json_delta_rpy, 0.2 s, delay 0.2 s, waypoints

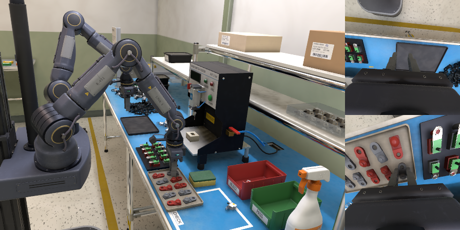R 493 -190 19, 0 0 -100, 13 99 0, 21. L 389 271 153, 0 0 -100, -2 100 0, 30. Base. Camera 139 -1120 622, 32 88 -34, 94 -33 5

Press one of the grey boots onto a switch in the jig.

{"right": {"position": {"x": -10.8, "y": 22.6, "z": 39.7}, "grip": 0.00}, "left": {"position": {"x": -0.1, "y": -0.2, "z": -0.2}, "rotation": {"roll": -0.3, "pitch": 0.4, "yaw": 0.1}}, "base": {"forward": -0.4, "left": -0.5, "turn_left": 0.0}}
